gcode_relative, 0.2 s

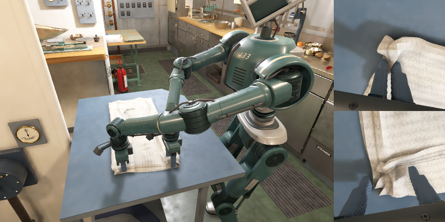R 405 161 849, -1 0 -100, 23 -97 0, 58. L 604 189 840, 0 -1 -100, 23 -97 1, 7. Base. Camera 457 805 1490, -5 -85 -52, -100 6 0

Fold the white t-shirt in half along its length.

T1 G91 G1 X0.1 Y-0.7 Z-0.8 A0.0 B0.0 C0.0 S54.0
T2 G91 G1 X0.0 Y0.0 Z0.0 A0.0 B0.0 C0.0 S6.9
